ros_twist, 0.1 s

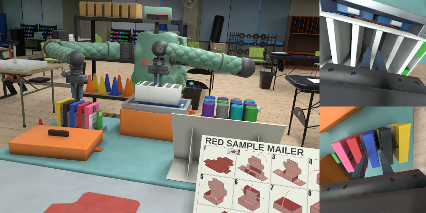R 795 -178 193, 0 0 -100, 2 -100 0, 36. L 637 238 266, 0 0 -100, 13 -99 0, 11. Camera 2077 763 586, -91 -32 -27, -34 94 5

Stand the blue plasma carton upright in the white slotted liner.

right_twist: {linear: {x: 0.001, y: 0.001, z: -0.055}, angular: {x: 0.00, y: 0.00, z: 0.00}}
right_gripper: {position: 0.036}
left_twist: {linear: {x: -0.009, y: 0.000, z: -0.081}, angular: {x: 0.00, y: 0.00, z: 0.00}}
left_gripper: {position: 0.000}
